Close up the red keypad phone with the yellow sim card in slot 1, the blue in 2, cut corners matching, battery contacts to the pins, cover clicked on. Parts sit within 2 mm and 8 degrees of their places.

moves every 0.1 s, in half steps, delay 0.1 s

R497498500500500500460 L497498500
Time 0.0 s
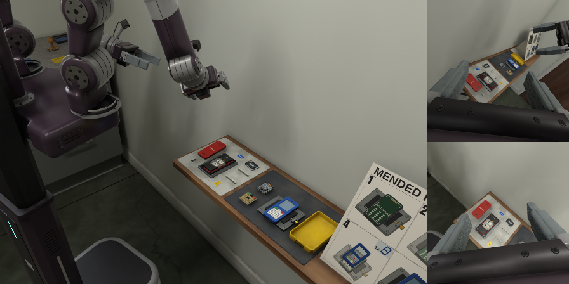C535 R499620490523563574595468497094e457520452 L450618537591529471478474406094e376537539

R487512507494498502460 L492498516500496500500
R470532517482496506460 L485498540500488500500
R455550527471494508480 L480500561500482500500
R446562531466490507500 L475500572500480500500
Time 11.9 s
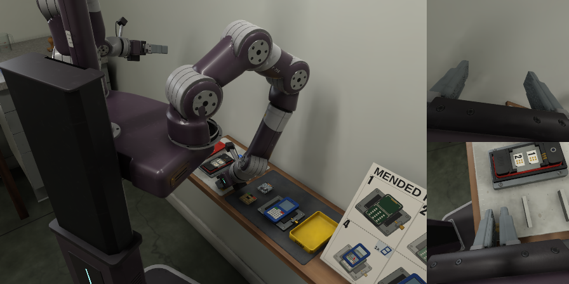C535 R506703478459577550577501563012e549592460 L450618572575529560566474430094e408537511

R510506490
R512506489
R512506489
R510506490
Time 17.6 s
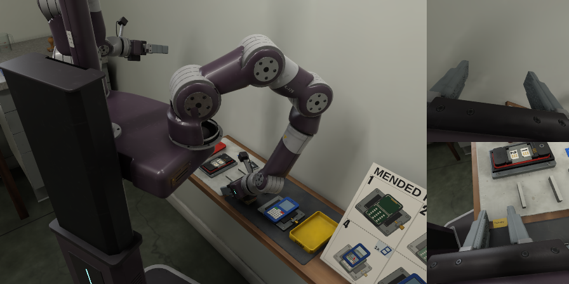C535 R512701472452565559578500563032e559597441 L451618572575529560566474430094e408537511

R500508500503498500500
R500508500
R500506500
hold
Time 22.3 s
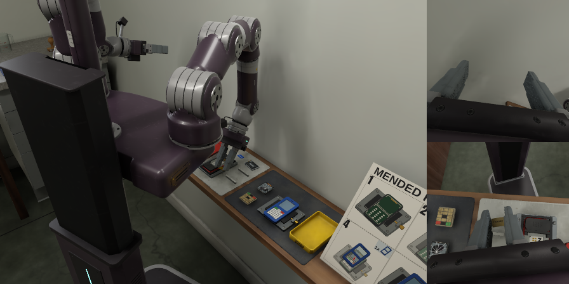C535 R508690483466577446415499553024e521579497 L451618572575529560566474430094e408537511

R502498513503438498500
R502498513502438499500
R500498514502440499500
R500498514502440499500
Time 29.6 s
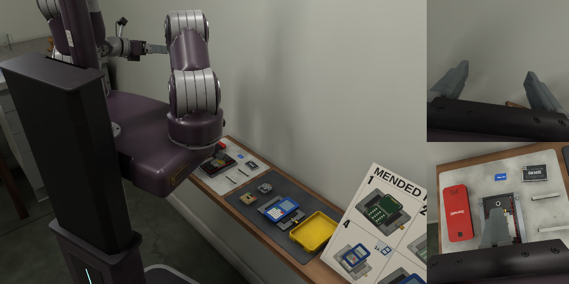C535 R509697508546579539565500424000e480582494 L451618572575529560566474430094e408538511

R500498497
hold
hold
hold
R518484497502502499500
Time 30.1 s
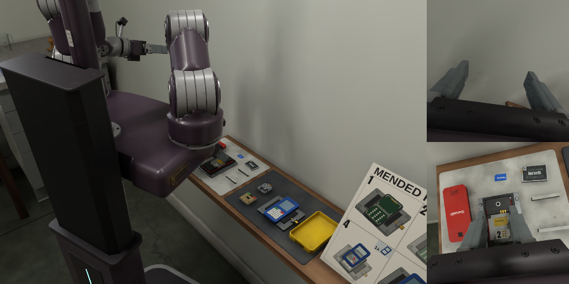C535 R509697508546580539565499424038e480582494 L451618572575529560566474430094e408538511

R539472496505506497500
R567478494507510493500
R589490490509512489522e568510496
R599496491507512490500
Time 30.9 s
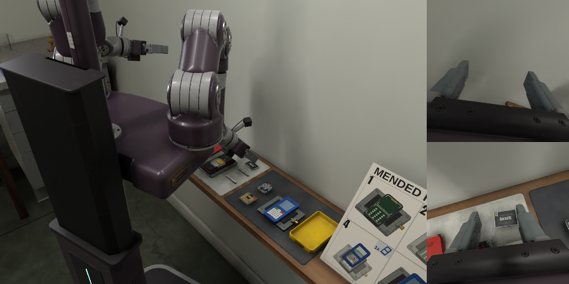C535 R536695507558572538555500417060e504584493 L451618572575529560566474430094e408538510

R506516498
Re488508459
R499500498e485502459
hold
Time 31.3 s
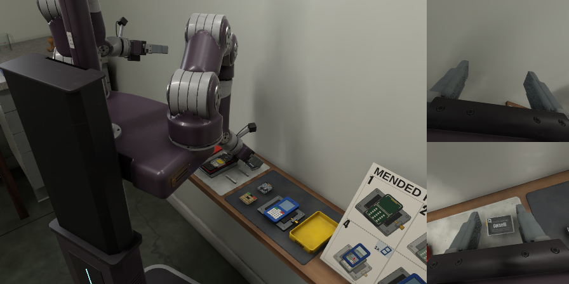C535 R539699506558572538554500416060e507588492 L451618572575529560566474430094e408538510

Re488500459
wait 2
R498508497498502504500 Le498496511
R496516498497502507500e504506495
R496518498496500505500e502508489 Le501500504
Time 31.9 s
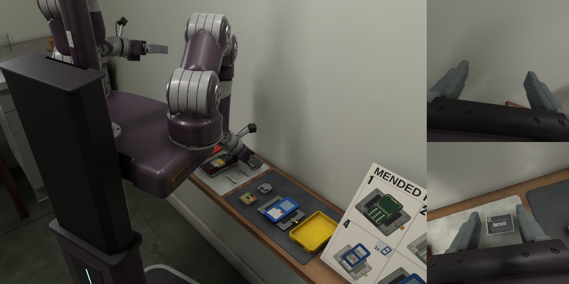C535 R539700506557573536554500416060e507588493 L451618572575529560566474430094e408537511

R498514497498500504500e503508490 Le501500502
hold
hold
hold
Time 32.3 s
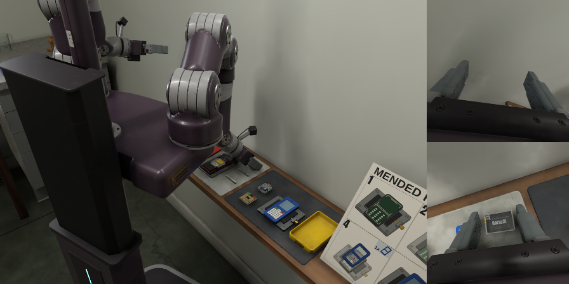C535 R539703506556575535554500416060e507590491 L451618572575529560566474430094e408537512

R500500497500500500485
hold
hold
hold
R500492497500500500494
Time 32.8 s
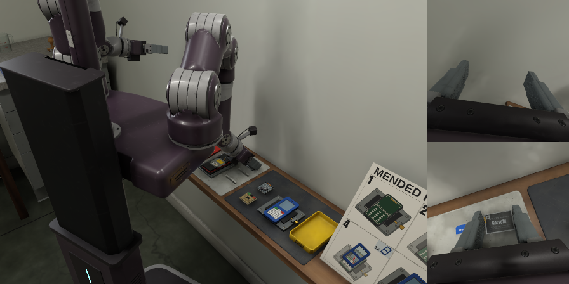C535 R539703506556575535554500416049e507590491 L451618572575529560566474430094e408537512

R500478497e499480491
R500476500e497476485
R500486500
hold
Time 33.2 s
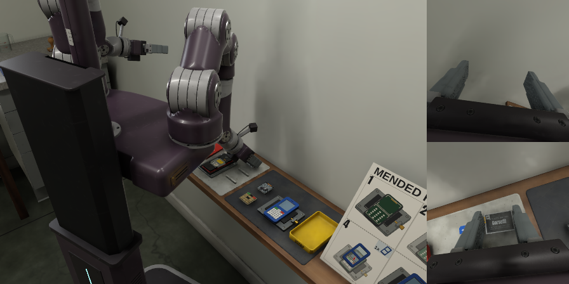C535 R539699506556575535554500416049e507587489 L451618572575529560566474430094e408537512

hold
hold
R495476493500506500500
R491456487500514500500e475456489
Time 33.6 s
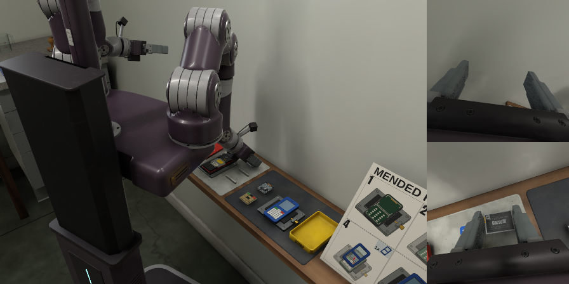C535 R539699506556575535553500415049e507586489 L451618572575529560566474430094e408537512

R478464476500532500500 Le499502496
R466484463500548500500
R460496457500556500500
R460500457500558500500
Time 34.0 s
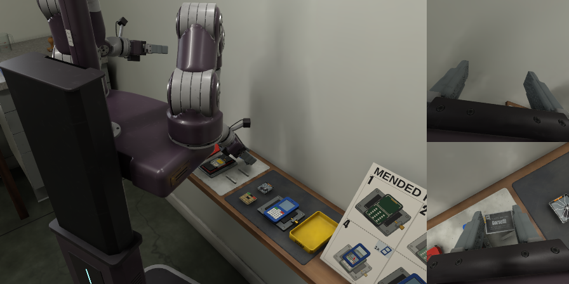C535 R533693500563575519529500404049e498580489 L451618572575529560566474430094e408537512

R460502457501558502500
R459502456501560502500
R460500455498560501500
R460500455498558501500
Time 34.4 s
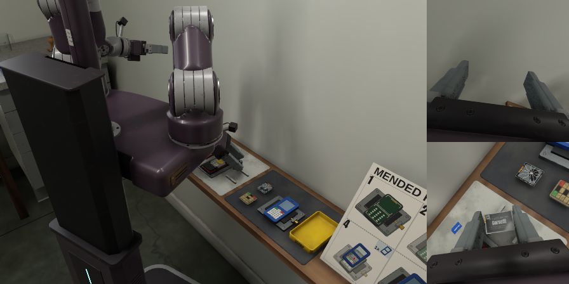C535 R525693492566575492486501401049e487580493 L451618572575529560566474430094e408537512

R459500456500558503500
R457500457500558503500
R457500457498558501500
R458504459500558500500
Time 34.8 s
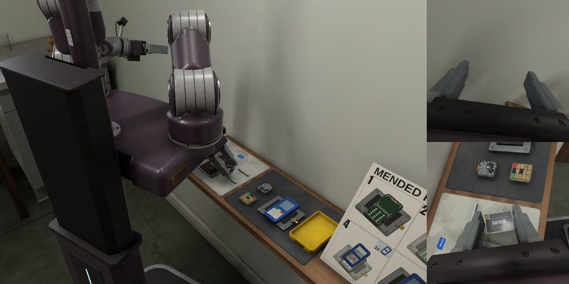C535 R516693483557575465446501416049e483580496 L451618572575529560566474430094e408537512

R467520467501546502500
R478534476500532503500
R488530484500518503500
R498518494
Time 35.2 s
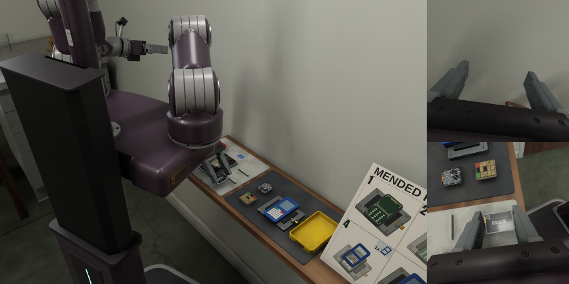C535 R509698477544574450424501435049e484585498 L451618572575529560566474430094e408537512

R500508497
hold
hold
hold
R503510498
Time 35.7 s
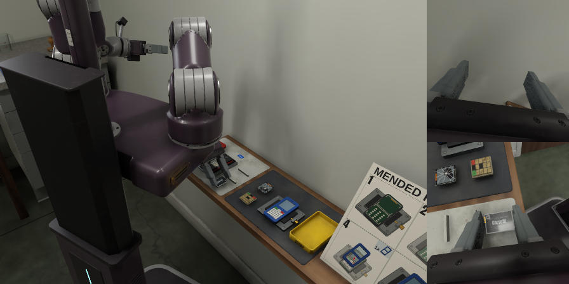C535 R509699476543575449423501436049e484587499 L451618572575529560566474430094e408537512

R504520499502502499500
R503518498
R502512499
hold
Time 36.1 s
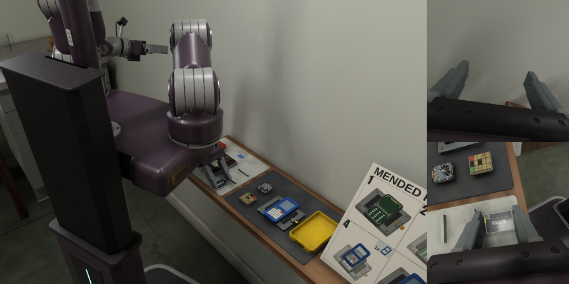C535 R510702477543575449423501437049e485590499 L451618572575529560566474430094e408537512

hold
hold
R500506497500500500510
R500506497500500500505
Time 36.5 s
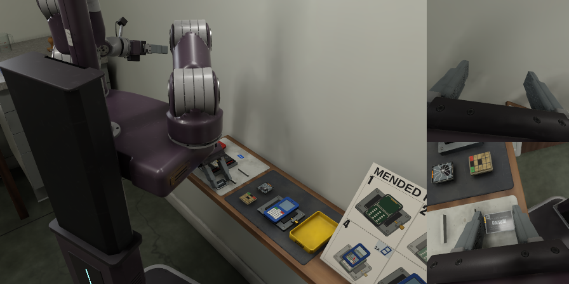C535 R510702477543574449423501437050e485590499 L451618572575529560566474430094e408537512

hold
R502498496
R503490498
R502482496
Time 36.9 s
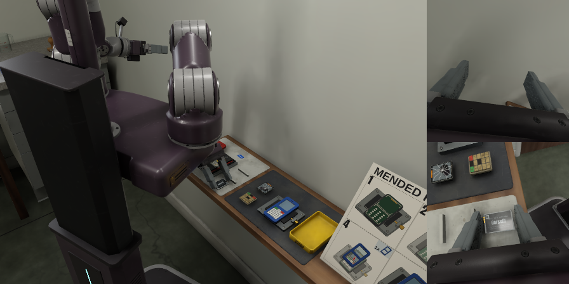C535 R510702477543574449423501437054e485590499 L450618572575529560566474430094e408537512

R500480497
R499488498
hold
hold
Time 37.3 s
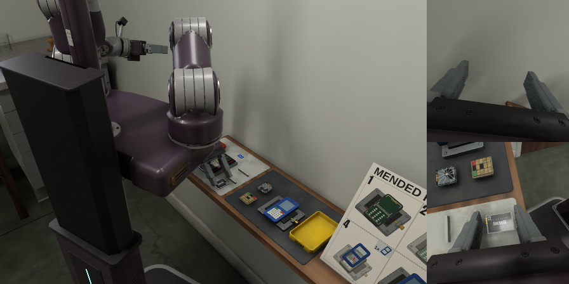C535 R510699477543574449423501437054e485587499 L451618572575529560566474430094e408537512

hold
R502488496501514502500
R504478495501532502500
R504482495501546502500
R504490495500554500480
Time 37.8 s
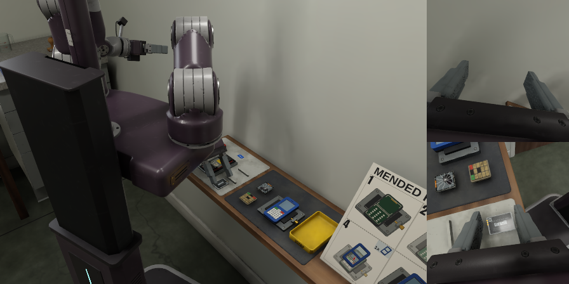C535 R510697476537575445416501446054e488585499 L451618572575529560566474430094e408537512

R505492494501558502500
R504494495501560502500
R503494493501560502500
R503494493501558502500
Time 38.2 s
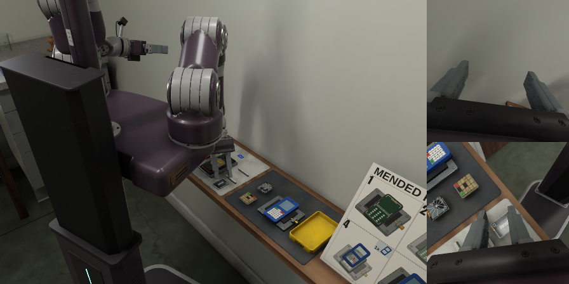C535 R510695476510575435401501485034e502584499 L451618572575529560566474430094e408537512

R504494495501558502500
R504496495501560502500
R502496496501560502500
R502496496502558499500
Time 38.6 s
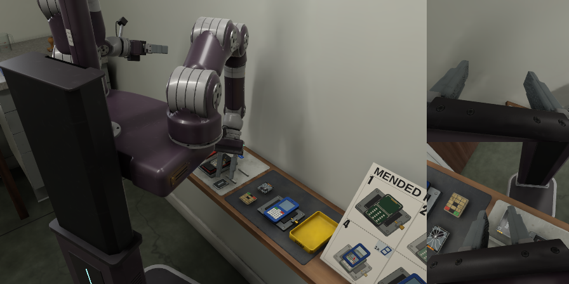C535 R511694475481576438404500530034e516583496 L451618572575529560566474430094e408537512

R505496497502558499500
R508494497501558502500
R509494499501558502500
R512496499500558500500
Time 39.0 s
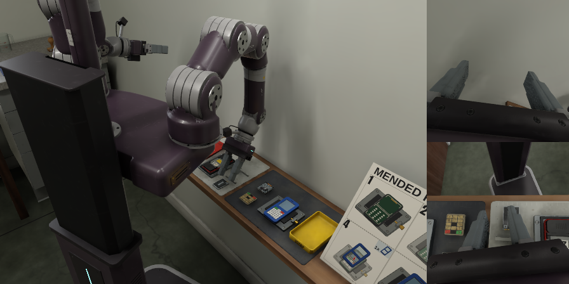C535 R511694475456576452427500568034e529582490 L451618572575529560566474430094e408537512

R514494500500558500500
R517494500500558503500
R521494502500558503500
R525494504501558502500
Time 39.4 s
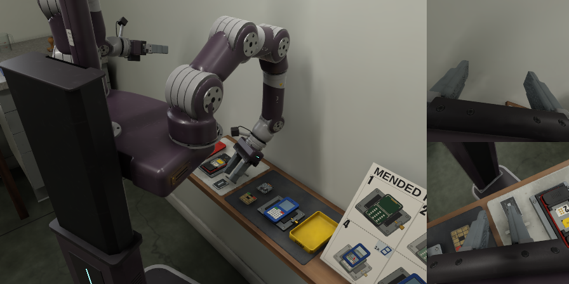C535 R514693475440576475463500593034e540581480 L451618572575529560566474430094e408537512

R530494508501558502500
R535492512500558503500
R542492517501558504500
R544494517502558503500
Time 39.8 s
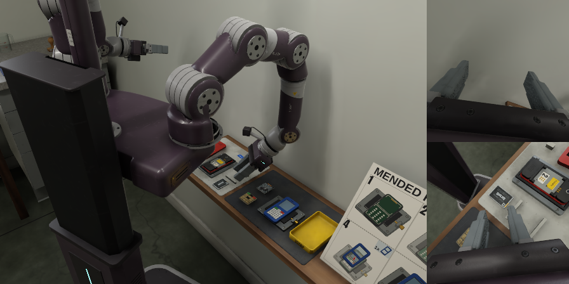C535 R521692477434575504506501600034e550580469 L451618572575529560566474430094e408537512

R548494519502560503500
R547492518502558503500
R546492519504558502500
R543494519504556502500
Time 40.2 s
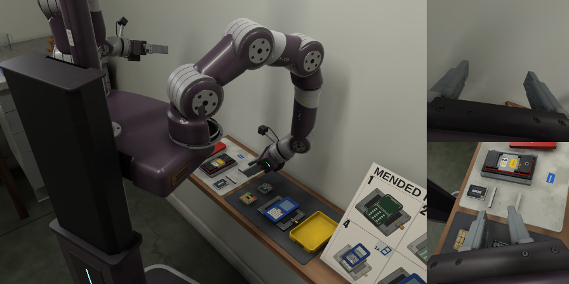C535 R531690482440573533549501587034e556580458 L451618572575529560566474430094e408537512

R540494518504556502500e510500469
R539494516504550502500e507498475
R523496508503530500500e502500486
Re499500496
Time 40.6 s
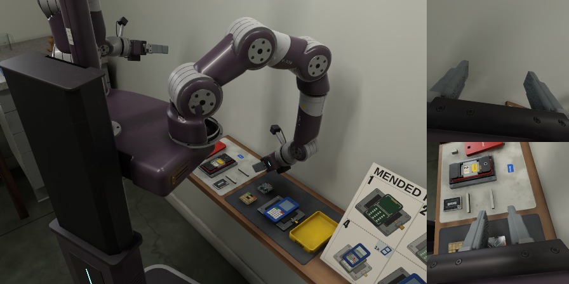C535 R540689486457571556579500561034e558579451 L451618572575529560566474430094e408537512

R497498500500502500500
hold
hold
hold
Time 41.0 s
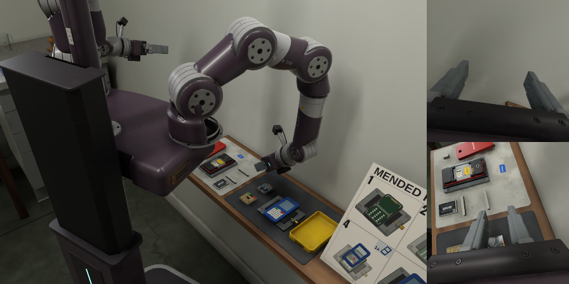C535 R541689487459571558582500557034e558579450 L451618572575529560566474430094e408537512

hold
R497498500
R496496501
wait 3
B502503500
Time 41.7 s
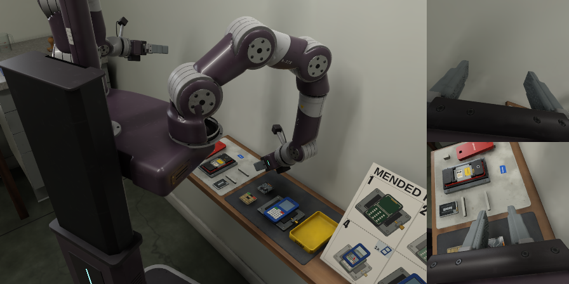C535 R541689487460571558582500557034e557579451 L451618572575529560566474430094e408537512

B507514500
B514528500
B520540499
B524546499
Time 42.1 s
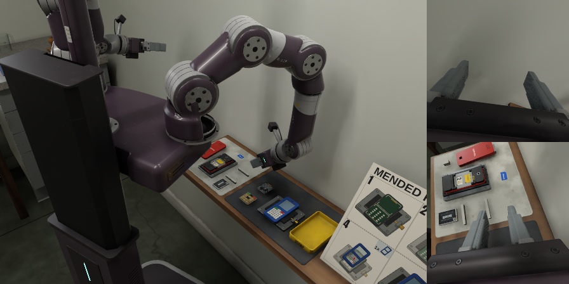C535 R536689493459570559582500557034e554579456 L447617578574529560567475430094e404537518

B525547500
B523544500
B517535500
B511521500
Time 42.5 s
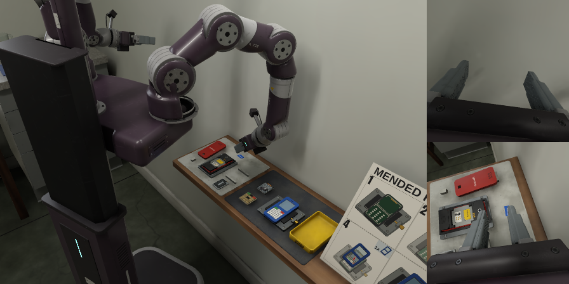C535 R524689514460571558582500557034e542579475 L434619599575529560566474430094e393537537

hold
hold
hold
R500500500
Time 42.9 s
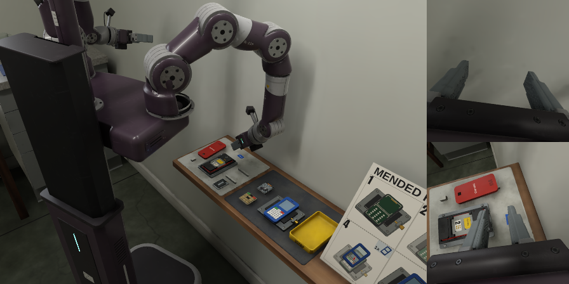C535 R523689516460570558582500557034e539579480 L433618601575529560566475430094e390537542

hold
hold
hold
hold
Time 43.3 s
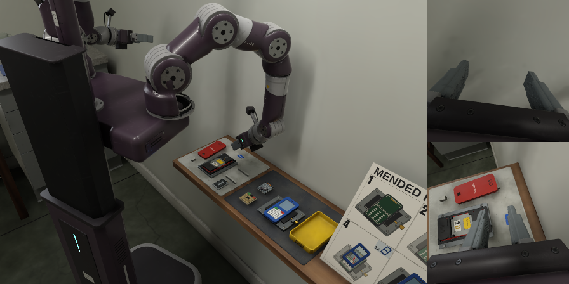C535 R522689517460571558582500557034e539579480 L433618602575529560566474430094e390537542

hold
hold
R501514522495500496490
R503530542490498493500
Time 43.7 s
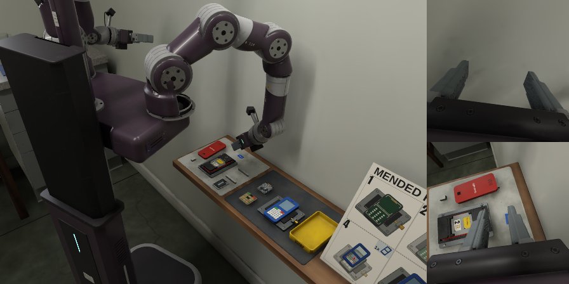C535 R523690517460571558582500557031e539579480 L433618601575529560566474430094e390537542

R504540546489498491500
R503540542491500491500
R503528525495500493500
R502516506
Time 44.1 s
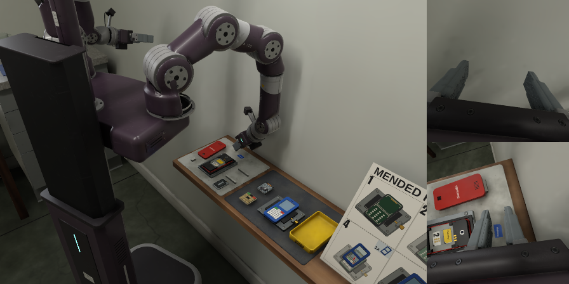C535 R524698526463577552581500558024e536584490 L433618602575529560566474430094e390537542

hold
hold
hold
R497500500
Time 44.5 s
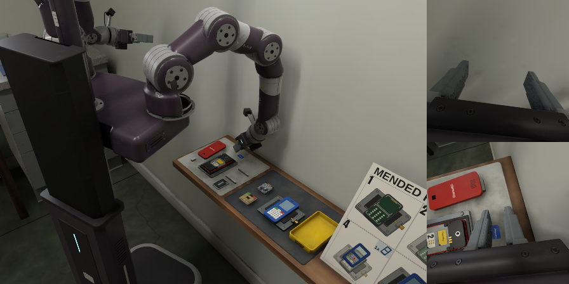C535 R524700526464578552582500558024e536586491 L433618601575529560566474430094e390537542

R497502500
R500510500498502501500
R500516500
R500516500
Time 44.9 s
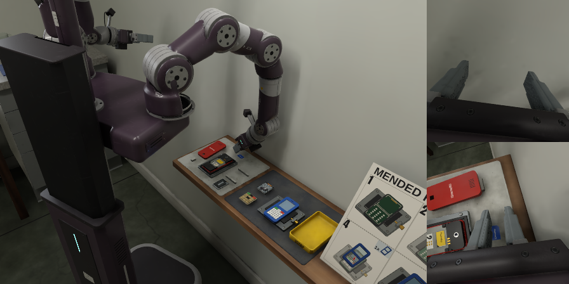C535 R524701527464578551582501557024e536587491 L433618601575529560566474430094e390537542

R500512500500502500500
R499506498
hold
hold
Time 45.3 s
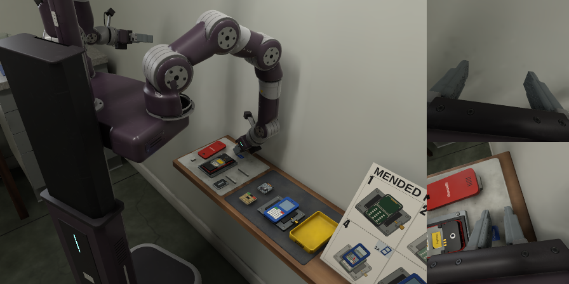C535 R524703527464578552582501557024e536590491 L433618601575529560566474430094e390537542

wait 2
R501506494
R503506493
R503506490
R505506489
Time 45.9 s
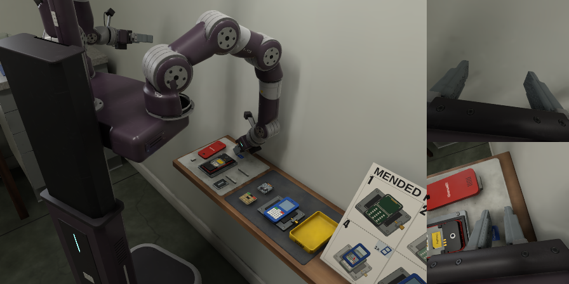C535 R524703527464577552582501557024e536590491 L432618601575529560566474430094e390537542

R506506488
R507506485
R508506484
R508506484
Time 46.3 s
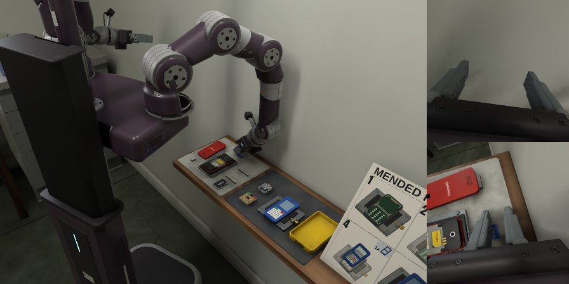C535 R525703526463577553582501557024e537590490 L432618602575529560566474430094e390537542

R508506487
R506506488
R504506492
R505506489
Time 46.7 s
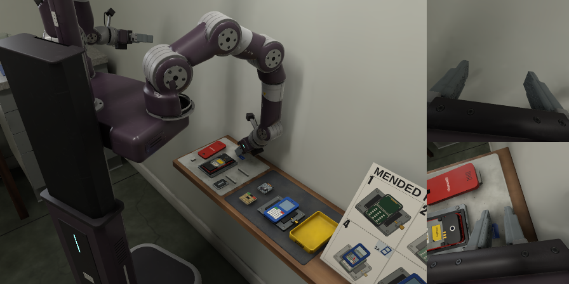C535 R526703524463577552582501557024e537590489 L433618601575529560566474430094e390537542

R505506489
R505506489
R506506488
hold
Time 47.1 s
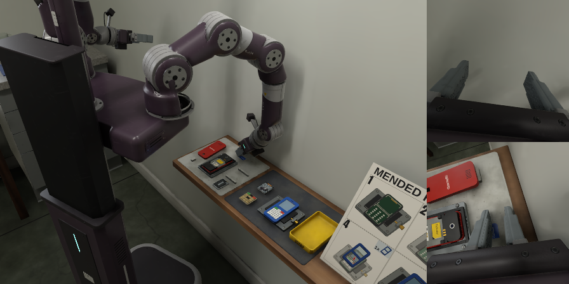C535 R527703523464577552583501556024e538590488 L433618602575529560566474430094e390537542

hold
hold
R498506494
R495506493
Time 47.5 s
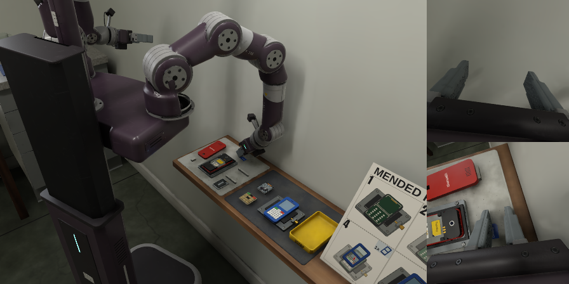C535 R527703523464577552583501556024e538590487 L433618601575529560566474430094e390537542

R496506491
R495506489
R498506487
R500508486
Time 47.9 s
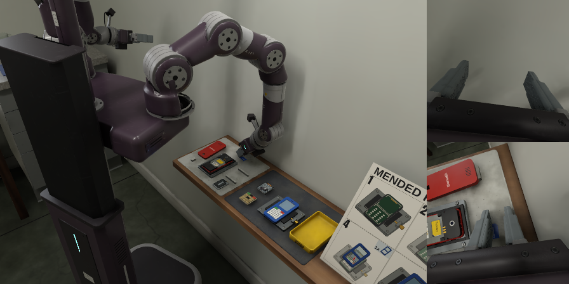C535 R527703523464577552583500556023e538590487 L433618602575529560566474430094e390537542

R502506489
R503508490
R504508492
R506508491
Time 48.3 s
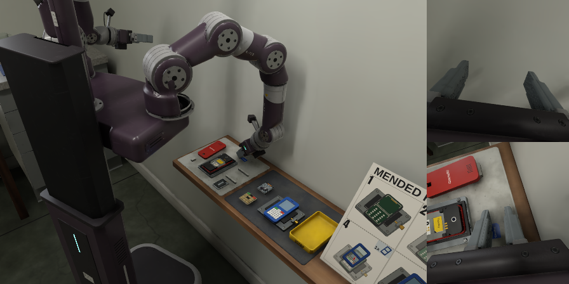C535 R527703521464577552583501556024e539590486 L433618601575529560566474430094e390537542

R508508487
R510508486
R510508486
R510508486
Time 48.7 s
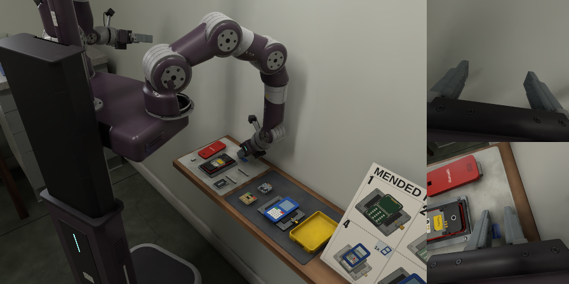C535 R527703520463577553582501557024e539590485 L432618602575529560566474430094e390537542

R510508486
R510508486
R509508489
hold
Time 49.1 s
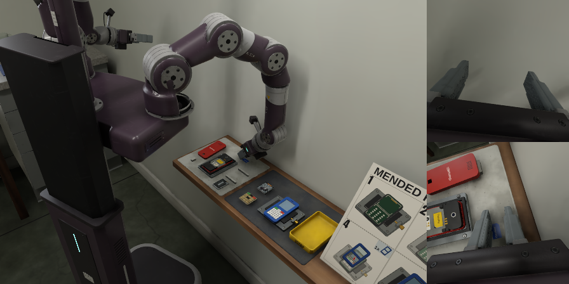C535 R528703519463576553582501557024e540591484 L432618602575529560566474430094e390537542

R507508490
hold
hold
R503508493
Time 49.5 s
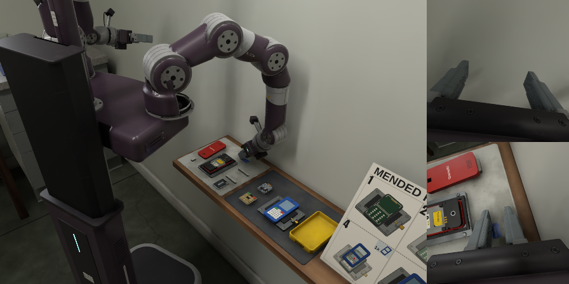C535 R528703519463576553582501557024e540590484 L432618602575529560566474430094e390537542

R500508493
R498506494
R495506493
R497506492
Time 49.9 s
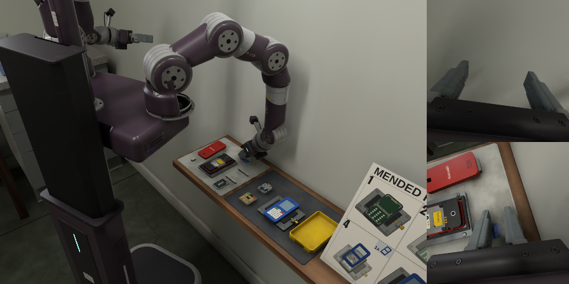C535 R528703519464577553583501556023e540590484 L433618601575529560566474430094e390537542

R500506490
R502506489
R503506488
R505506489
